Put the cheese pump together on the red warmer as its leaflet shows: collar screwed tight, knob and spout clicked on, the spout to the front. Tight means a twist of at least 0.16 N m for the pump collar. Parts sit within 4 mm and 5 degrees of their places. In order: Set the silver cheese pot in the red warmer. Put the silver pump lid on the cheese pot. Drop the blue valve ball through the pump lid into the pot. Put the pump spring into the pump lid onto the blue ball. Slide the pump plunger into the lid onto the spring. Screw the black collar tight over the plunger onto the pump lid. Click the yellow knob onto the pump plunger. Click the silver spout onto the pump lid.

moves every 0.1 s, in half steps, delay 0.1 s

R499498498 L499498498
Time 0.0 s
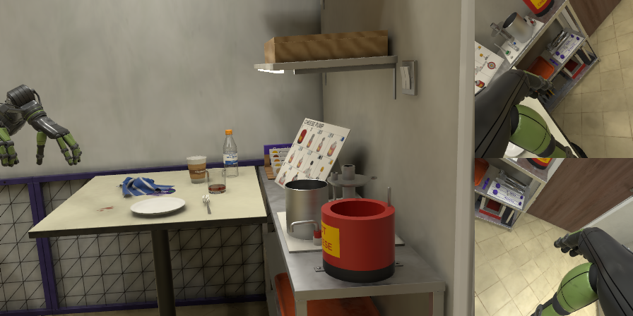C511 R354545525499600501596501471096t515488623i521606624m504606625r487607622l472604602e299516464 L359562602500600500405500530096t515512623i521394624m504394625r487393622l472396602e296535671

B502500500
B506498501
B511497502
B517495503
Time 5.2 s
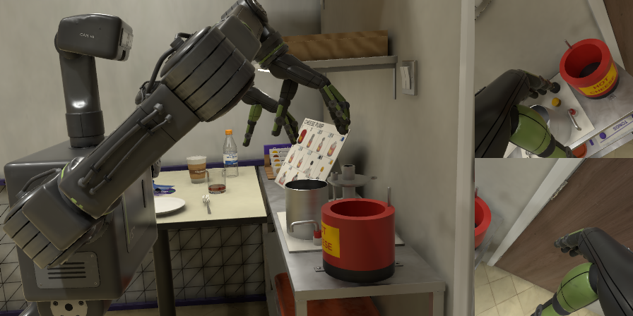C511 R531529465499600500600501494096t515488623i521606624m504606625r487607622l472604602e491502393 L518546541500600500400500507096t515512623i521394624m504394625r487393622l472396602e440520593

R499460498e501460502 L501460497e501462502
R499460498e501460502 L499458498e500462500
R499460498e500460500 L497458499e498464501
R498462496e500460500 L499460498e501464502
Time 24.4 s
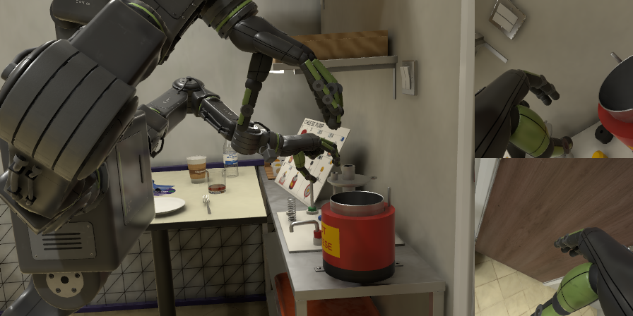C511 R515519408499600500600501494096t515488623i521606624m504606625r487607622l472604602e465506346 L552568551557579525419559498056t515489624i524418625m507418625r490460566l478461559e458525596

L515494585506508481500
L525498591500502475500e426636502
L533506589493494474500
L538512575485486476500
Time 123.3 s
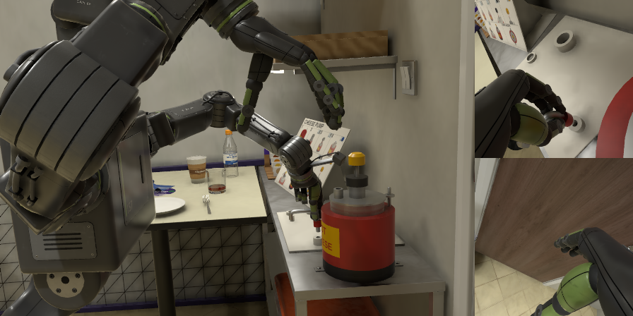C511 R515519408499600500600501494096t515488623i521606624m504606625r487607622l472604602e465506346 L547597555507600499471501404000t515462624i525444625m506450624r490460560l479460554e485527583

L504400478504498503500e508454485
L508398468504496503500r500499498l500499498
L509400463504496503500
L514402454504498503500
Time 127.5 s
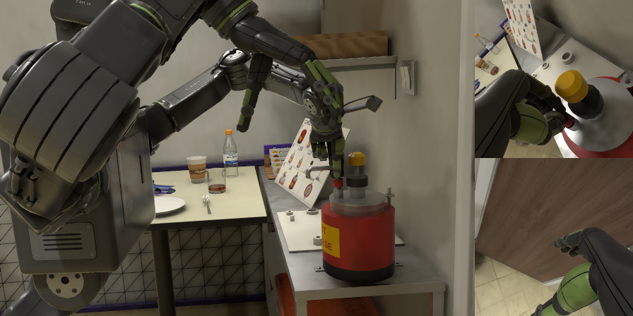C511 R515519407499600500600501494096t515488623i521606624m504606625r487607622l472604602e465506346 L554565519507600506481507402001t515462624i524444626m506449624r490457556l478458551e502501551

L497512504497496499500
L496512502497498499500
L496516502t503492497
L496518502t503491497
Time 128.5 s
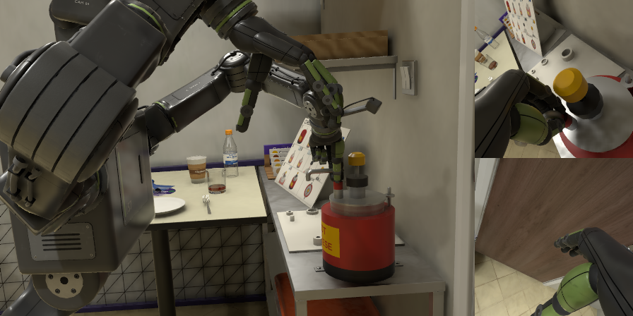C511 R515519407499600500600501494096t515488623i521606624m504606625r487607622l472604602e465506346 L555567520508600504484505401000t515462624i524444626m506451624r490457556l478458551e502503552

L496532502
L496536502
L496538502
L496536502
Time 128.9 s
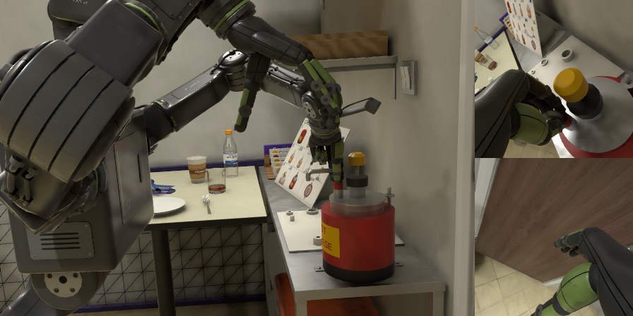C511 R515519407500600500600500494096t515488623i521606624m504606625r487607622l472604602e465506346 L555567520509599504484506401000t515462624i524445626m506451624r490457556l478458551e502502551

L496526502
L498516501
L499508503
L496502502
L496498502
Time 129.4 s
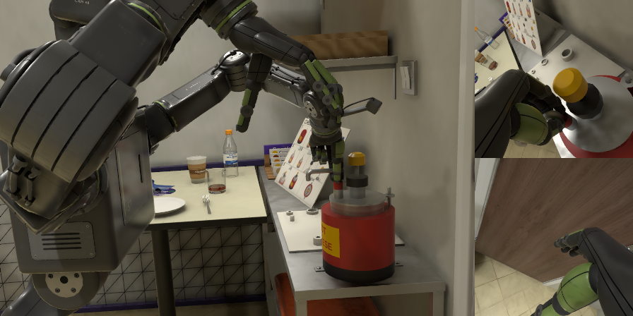C511 R515519407499600500600501494096t515488623i521606624m504606625r487607622l472604602e465506346 L555567520508600504484505401000t515462624i524444626m506451624r490457556l478458551e502502551

L497494504
hold
hold
hold
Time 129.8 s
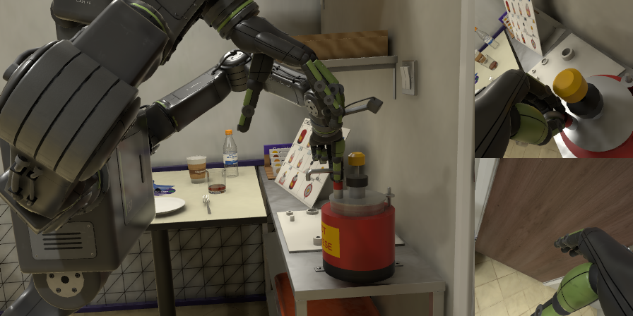C511 R516519407499600500600501494096t515488623i521606624m504606625r487607622l472604602e465506346 L555566520506600503484504401000t515462624i524444626m506451625r490457556l478458551e502502552

L497500499
L498502496t501493497i499506498m500502498
L498502496t500498499i500502499m500501499
Lt500502500i500499500m500499500
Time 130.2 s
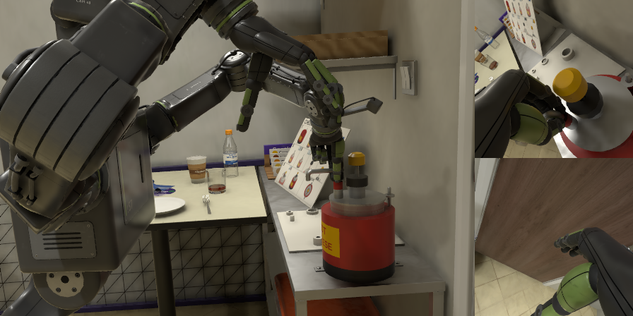C511 R515519407499600500600501494096t515488623i521606624m504606625r487607622l472604602e465506346 L554566519507600504484505401000t515462624i524444626m506450624r490457556l478458551e502502551

Lt500504500i499497500m500497500
Lt500505500i500495500m500495500
Lt500510500i500490499m500483500r500500503l501502503
Lt500507501i499490499m500481501r500501504l500501503
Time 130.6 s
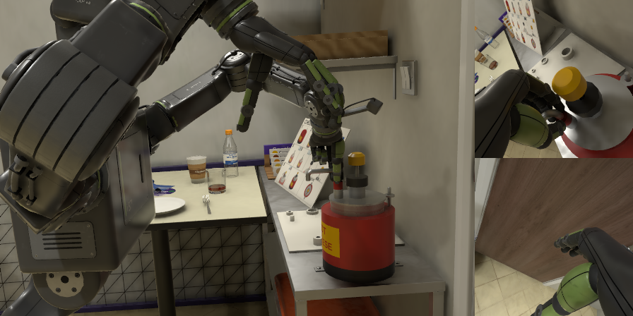C511 R515519407499600500600501494096t515488623i521606624m504606625r487607622l472604602e465506346 L554567519507600503484504401012t515468624i524437626m506444624r490457556l478458552e502502551

L499500503i499495500m500482501r500502507l500501504
Li499500500m500495501r500500504
Li500502500m500503501r500500504l501502504
L496494502r500500502
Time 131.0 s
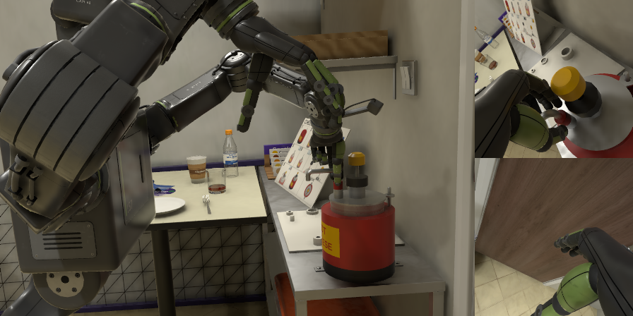C511 R516519407499600500600501494096t515488623i521606624m504606625r487607622l472604602e465506346 L555567519507600503484504401027t515472625i523432625m506429625r490459562l478460556e502502551

L496478502m500504500r500500502l501501503
L496458500r500500502
L493440499r500501501
L487430500r500501501l500500501e478464496
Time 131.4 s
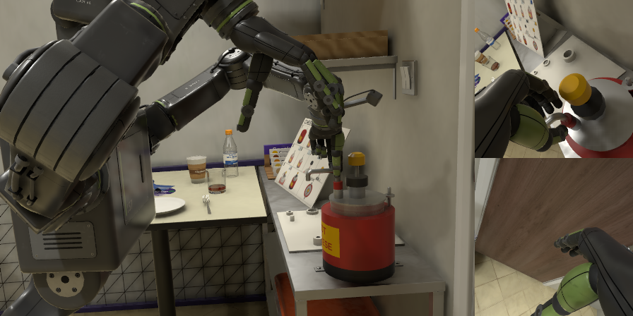C511 R515519407499600500600501494096t515488623i521606624m504606625r487607622l472604602e465506346 L554561519507600503484504401024t515472625i523433625m506434625r490459565l479461559e501501552

L476418502e464444492
L465414503e459444495
L469430501e463454495
L478452501e473464492
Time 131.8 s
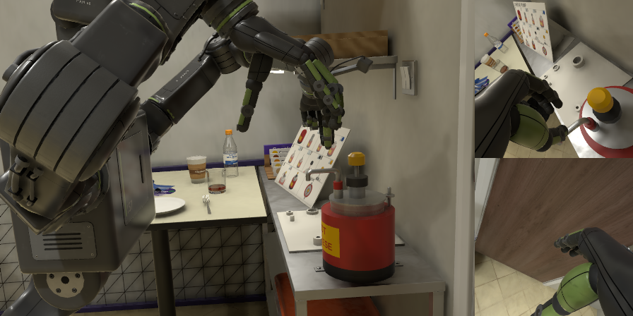C511 R515519407499600500600501494096t515488623i521606624m504606625r487607622l472604602e465506346 L549544520507600503484505401024t515472625i523433625m506434625r490460566l479461560e494490551

L489476501e485478492
L496492502
hold
hold
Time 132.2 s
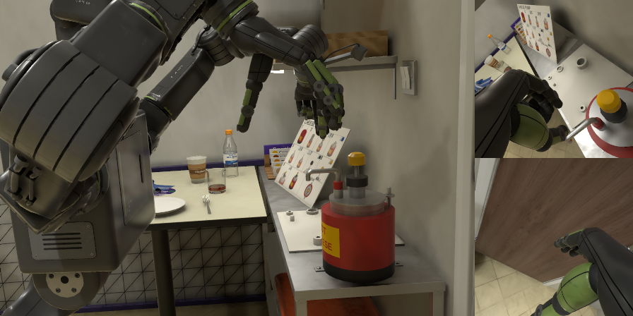C511 R516519407499600500600501494096t515488623i521606624m504606625r487607622l472604602e465506346 L547539520507600504484505401024t515472625i523433625m506434625r490460566l479461560e490485550

hold
hold
hold
hold
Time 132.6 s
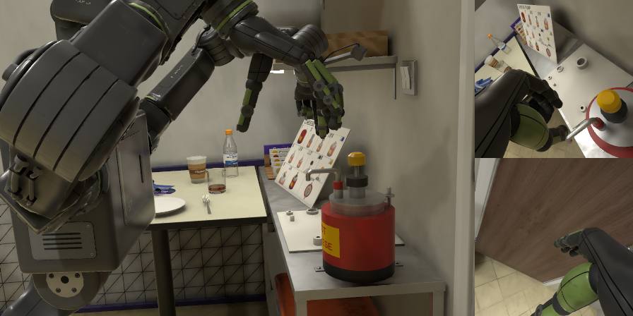C511 R515519407499600500600501494096t515488623i521606624m504606625r487607622l472604602e465506346 L547539520507600504484505401024t515472625i523433625m506434625r490460566l479461560e490485550

hold
hold
hold
hold
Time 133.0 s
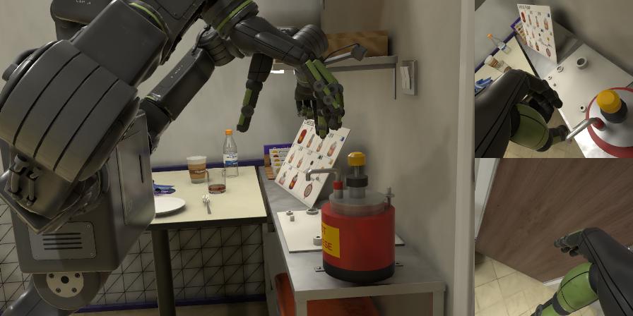C511 R515519407499600500600501494096t515488623i521606624m504606625r487607622l472604602e465506346 L547539520507600504484505401024t515472625i523433625m506434625r490460566l479461560e490485550

hold
hold
hold
hold
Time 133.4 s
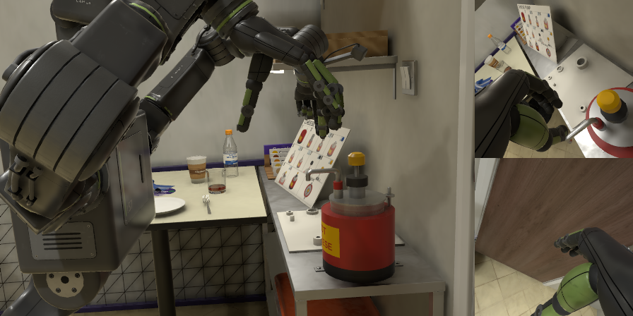C511 R515519407499600500600501494096t515488623i521606624m504606625r487607622l472604602e465506346 L547539520507600504484505401024t515472625i523433625m506434625r490460566l479461560e490485550

done
